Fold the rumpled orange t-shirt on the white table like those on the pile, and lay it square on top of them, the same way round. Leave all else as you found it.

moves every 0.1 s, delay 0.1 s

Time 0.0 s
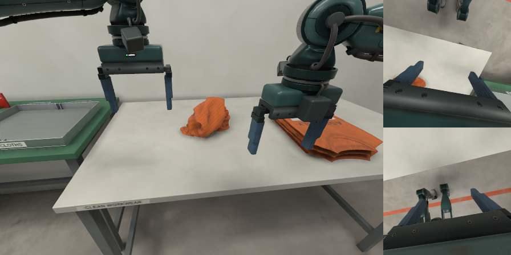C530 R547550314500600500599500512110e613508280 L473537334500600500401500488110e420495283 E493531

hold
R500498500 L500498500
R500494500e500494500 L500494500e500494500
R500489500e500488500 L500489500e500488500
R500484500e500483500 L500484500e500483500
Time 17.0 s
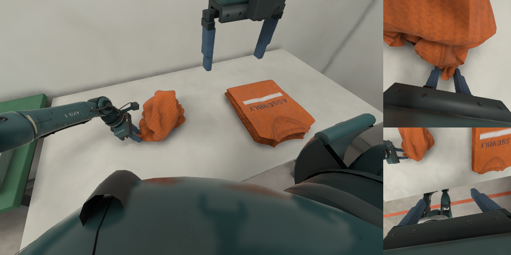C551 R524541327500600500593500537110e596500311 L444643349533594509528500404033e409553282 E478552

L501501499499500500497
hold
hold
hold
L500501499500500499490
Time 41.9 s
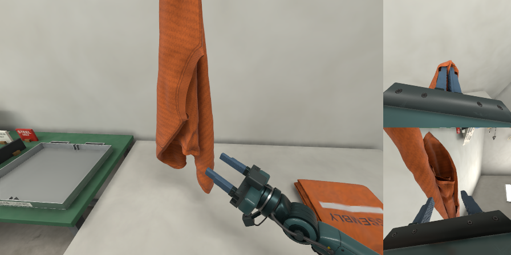C529 R517572332424478561438500422065e616591249 L497444356537509593593500463006e426471260 E503530

R496496498501505501500e506487511
R495498499499509500500e503489513
R493500499498513499500e499491517
R491500498499516498500
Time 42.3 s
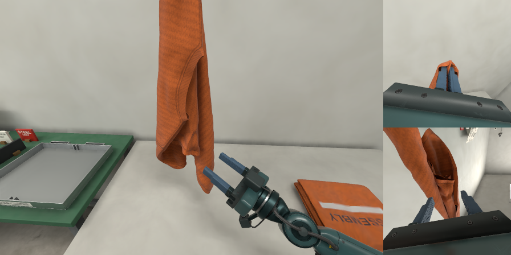C529 R515571331428477566433499426065e618586253 L497445356537509593593500463006e426471260 E503530

R489499498499516498500
R489498499499516499500
R489498500499516499500
R488498500499517499500
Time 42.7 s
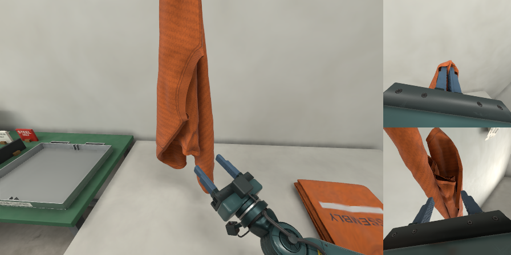C529 R511571330445480581417500444065e613588261 L497445356537509593593500463006e426471260 E503530

R488498501499517499500
R487498501499517500500e458522516
R487498501499516500500e455521514
R487498501499515500500e455519510
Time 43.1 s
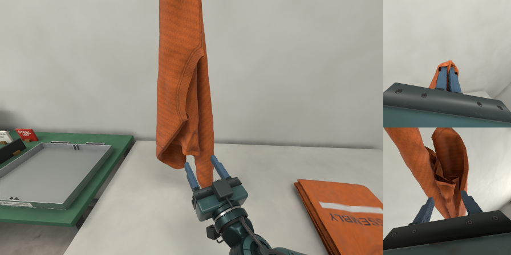C529 R505570330466481592406500465065e597598268 L497445356537509593593500463006e426471260 E503530

R490499501499512500500
R493499501499508500500
R497500500
hold
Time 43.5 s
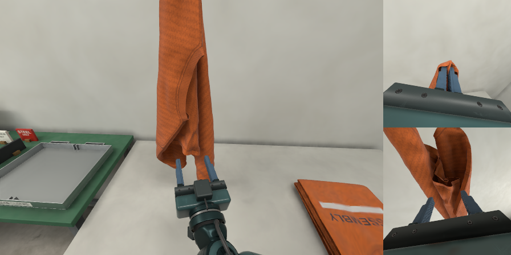C529 R501569331481482597402500481065e582604271 L497444356537509593593500463006e427471260 E503530

R500500500
hold
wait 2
R499499504
R498498509
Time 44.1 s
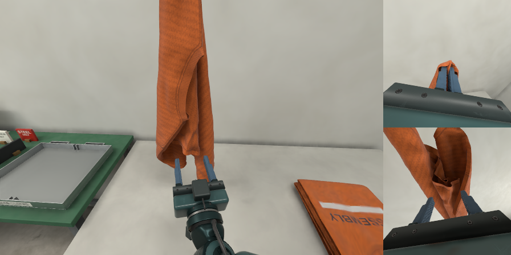C529 R500569331483483597402500482065e581604271 L497444356537509593593500463006e426471260 E503530

R497497513
R496497516500500500497
R495497518
R495497518
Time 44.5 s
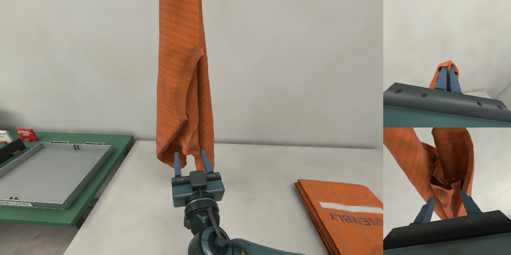C529 R499568336483483597402500483062e580603274 L497444356537509593593500463006e426471260 E503530

R496497518
R496497517500499501500
R496497513
R498498509
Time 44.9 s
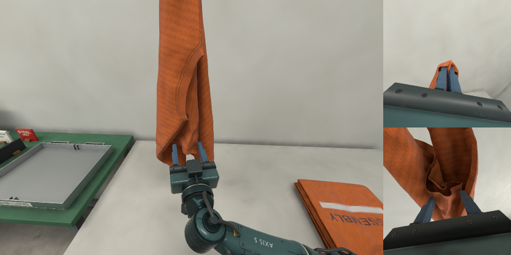C529 R497566344482482597402500482062e578601277 L497444356537509593593500463006e426471260 E503530

R499500505
hold
hold
R500500499500500500487
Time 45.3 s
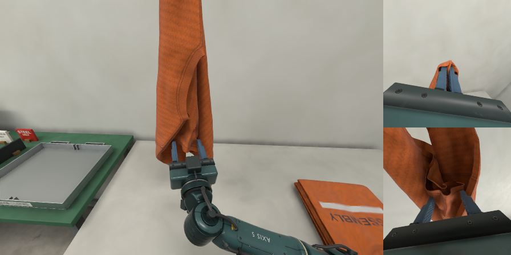C529 R497566346482483597402499482062e577600278 L497444356537509593593500463006e427471260 E503530

hold
hold
hold
R500500500500500500489
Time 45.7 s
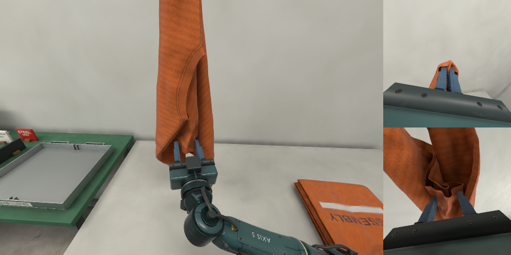C529 R497566346482483597402499482049e577600278 L497444356537509593593500463006e426471260 E503530

hold
hold
hold
R500500500500500500490
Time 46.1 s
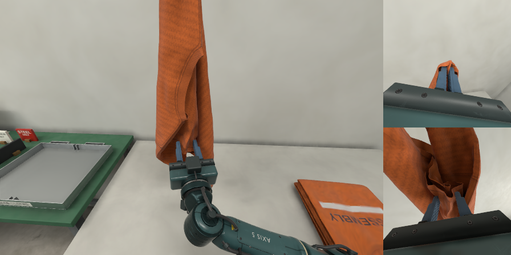C529 R497566346482483597402499482038e577600278 L497444356537509593593500463006e426471260 E503530

hold
R500500500500500500497
hold
R500500500500500500490
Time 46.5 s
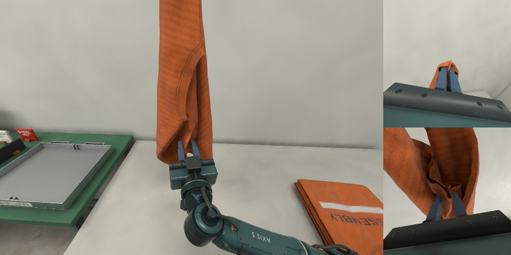C529 R497566346482483597402499482026e577600278 L497444356537509593593500463006e426471260 E503530

hold
hold
hold
R500500500500500500492
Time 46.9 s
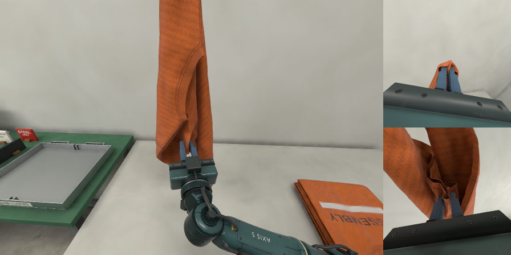C529 R497566346482483597402499482016e577600278 L497444356537509593593500463006e426471260 E503530

hold
R500500500500500500497
hold
hold
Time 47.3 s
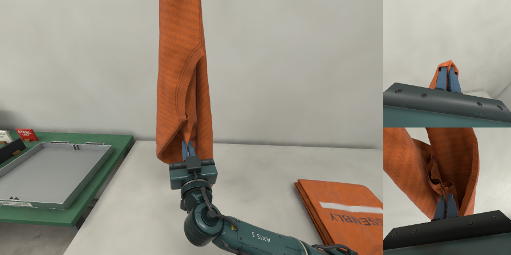C529 R497566346482483597402499482004e577600278 L497444356537509593593500463006e426471260 E503530

hold
hold
R500500500500500500490
hold
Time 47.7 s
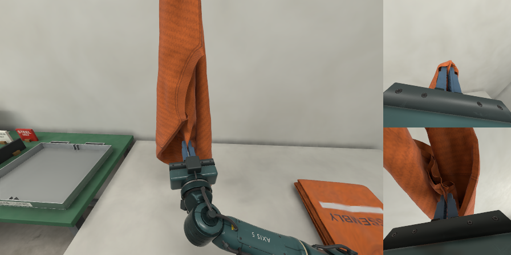C529 R497566346482483597402499482004e577600278 L497444356537509593593500463006e426471260 E503530

hold
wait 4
R505497493500497499500 L497503500500500500500
R510495485500493499500 L494507501499501500500e489505505
R515492478499489500500 L492510502498503501500e482509511
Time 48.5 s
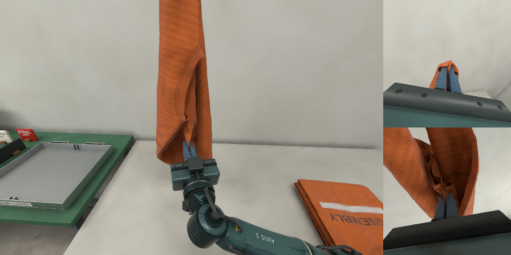C529 R497566345481483597402500480004e579600278 L497445356537509593593500463006e426471260 E503530

R518490474499486500500 L490513503498504501500e479512514
R521487474499484499500 L488513503498504501500e478513514
R524485477499484499500 L486512503497504501500e479515514
R526484484499484499500 L486511503497504501500e481515514
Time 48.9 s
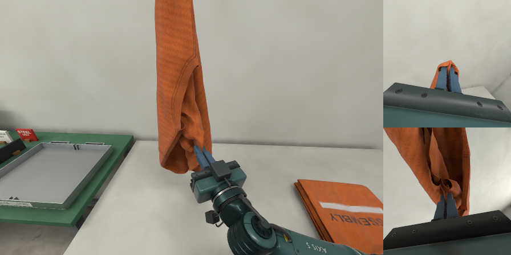C529 R506562334460485590409500459004e597595273 L492451358542513590591500458006e418476265 E503530

R527484490499485498500 L485511504498503501500
R529483496498488498500 L485510504498503501500
R530482500498490498500 L485509503498504502500
R531481503498491498500 L485509503498504502500
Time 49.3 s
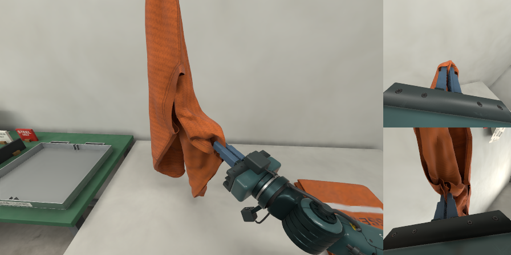C529 R519555330443489581418501443004e618578264 L486455359547517587588500453006e410482269 E503530

R532481504498491497500 L484508504498503501500
R531482505498491497500 L484508503498503501500
R529482505498491498500 L484507503498503501500
R523484505498493498500 L487506503498503501500
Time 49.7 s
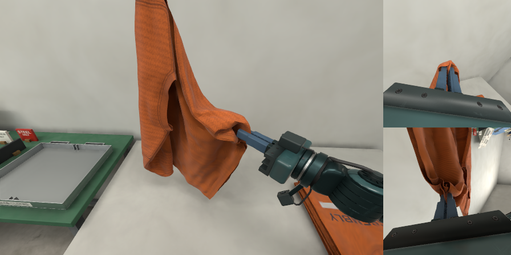C529 R532547332433493574426501433004e631560251 L479459361550520584586500448006e404486271 E503530

R517487505499495498500 L490505503498502501500
R514489504499496499500 L492504502499502501500
R514490504499495499500 L493503501
R512490504499495499500 L492503501499502500500
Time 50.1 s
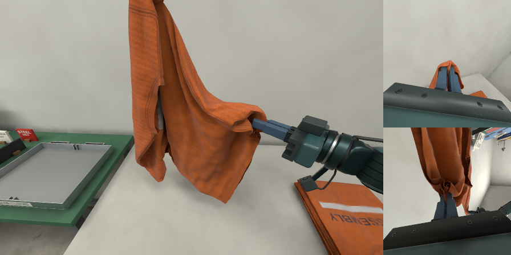C529 R539541333428496569431501428004e634548244 L475461362553523582584500446006e401489272 E503530

R510490504499496500500 L493503501
R509490504499497500500 L494503502499501500500
R509491503499497499500 L495503501500501501500
R509490503500497499500 L494503501500501501500
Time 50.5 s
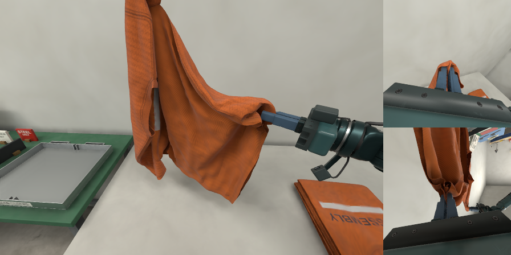C529 R544537335423497564436500423004e635540242 L472463363555524580583500444006e400491273 E503530

R511486505499496498500 L492504501499502501500
R514479509497495497500e498485502 L488506502498503501500
R517472513495496495500e497481504 L485508503497505502500
R517471515494499493500 L484510503497505502500
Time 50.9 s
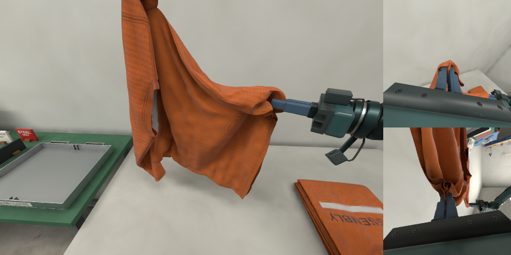C529 R549531337420501560440501420004e635535241 L469465363556526578581500442006e398494274 E503530

R516469516494501492500 L484510503497505502500
R514470516494502493500 L485510502497505503500
R514469518494502493500 L484509502497505503500
R512470518495501493500 L485510503497505503500
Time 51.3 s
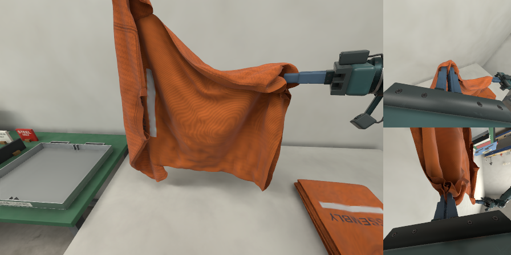C529 R556518343421515559440500420004e632524244 L462469364561532573577500436006e395498276 E503530

R511469518495501493500e487476516 L485510503497506502500
R509469518495502494500 L485510503497506502500
R508468519495502494500 L484510502498505503500
R506468520496501494500 L484510502497505503500
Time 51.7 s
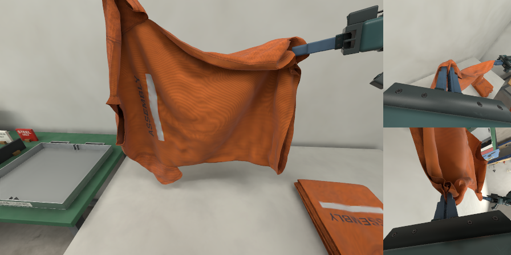C529 R561505351424527559438500421004e627513251 L456473366565537566571500430006e394501278 E503530

R504472517496501495500 L486509502497505502500
R502480513497501496500 L490507502498504502500
R501488508 L495503501
R501494503500500499500 L499501500
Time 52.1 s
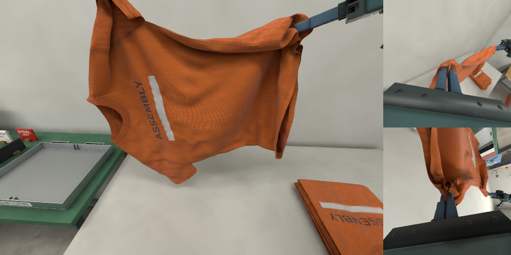C529 R563493358428537558437500422004e618503258 L450477366568542560566500425006e394503279 E503530

hold
hold
L499500500
hold
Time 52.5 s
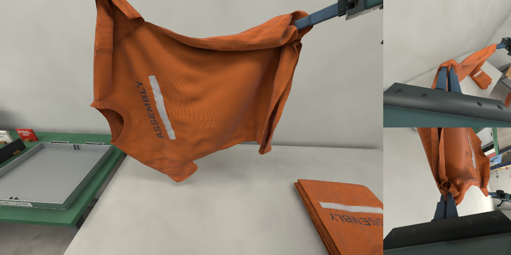C529 R563492358428538558437501422004e617502259 L449477367568542560566500425006e394503279 E503530

hold
L499499499
hold
hold
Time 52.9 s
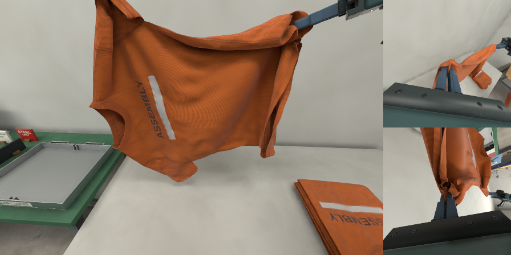C529 R563492358428537559437501422004e617502259 L449477366568542560566500425006e394503279 E503530

L500500500
hold
hold
hold
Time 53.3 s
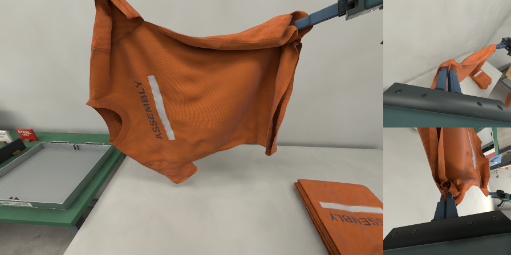C529 R563492358428537559437501422004e617502259 L449477366568542560566500425006e394503279 E503530

hold
hold
hold
hold
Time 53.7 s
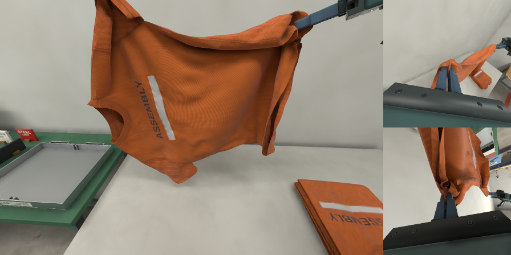C529 R563492358428537559437501422004e617502259 L449477366568542560566500425006e394503279 E503530

hold
hold
hold
hold
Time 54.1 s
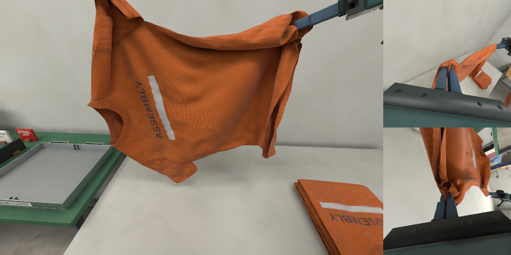C529 R563492358428537559437501422004e617502259 L449477366568542560566500425006e394503279 E503530

hold
hold
hold
hold
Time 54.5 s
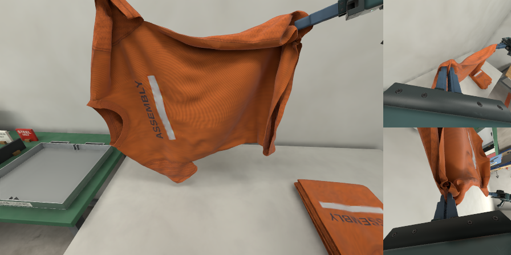C529 R563492358428537559437501422004e617502259 L449477366568542560566500425006e394503279 E503530

hold
hold
hold
hold
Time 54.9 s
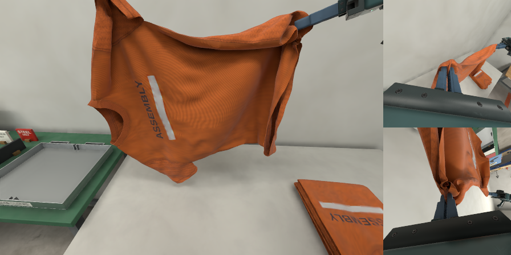C529 R563492358428537559437501422004e617502259 L449477366568542560566500425006e394503279 E503530

hold
hold
hold
hold
